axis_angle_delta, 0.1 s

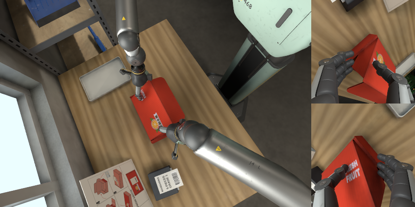R 537 -126 908, 17 19 -97, -63 -73 -26, 71, tips 0 -46 145, 23 43 146, 0 43 147, -23 44 147. L 521 136 956, 20 -22 -95, 67 -68 30, 45, tips 0 33 145, 23 -31 146, 0 -30 147, -23 -33 147. Base. Camera 547 215 1716, -4 -29 -96, -88 47 -11

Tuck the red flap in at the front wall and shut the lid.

right position: 1.4 0.2 -0.9; rotation: -0.75 0.67 0.00 6.1; gripper: 7.8; thumb: 0.0 -0.5 -0.1; index: 0.0 0.1 0.0; middle: 0.0 0.1 0.0; ring: 0.0 0.1 0.0
left position: -1.5 0.5 3.6; rotation: 0.29 0.37 0.88 15.5; gripper: 6.4; thumb: 0.0 1.1 0.0; index: 0.0 -1.0 0.0; middle: 0.0 -1.1 0.0; ring: 0.0 -1.1 0.0
base: 0.0 0.0 0.0
